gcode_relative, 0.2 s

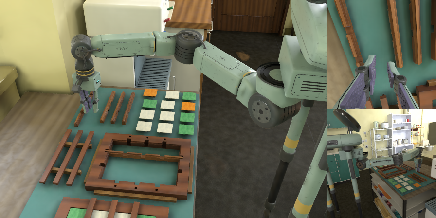R 846 -110 827, -1 0 -100, -99 13 1, 21. Base. Camera 401 808 1557, 15 -79 -60, -98 -19 0

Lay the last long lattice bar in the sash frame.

G91 G1 X29.3 Y-24.0 Z-0.9 A0.0 B0.0 C7.1 S21.3
